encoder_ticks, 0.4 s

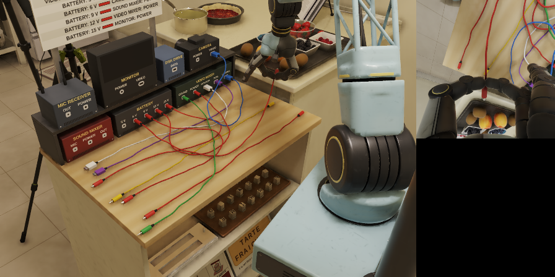R joints 49 28 3 109 -4 34 -61, 509 -483 168, 9 -12 -99, 95 31 5, 0, tips 0 -13 158, 30 96 176, 0 8 160, -30 94 176. Torso joints 493. Camera -56 687 832, 48 -66 -59, -81 -59 0
2610,2372,2086,3288,1998,2438,1354,0,0,-13,158,30,96,176,0,8,160,-30,94,176,493

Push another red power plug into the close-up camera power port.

2637,2373,2162,3239,1990,2502,1198,0,0,-4,153,30,95,176,0,-5,152,-30,94,176,493
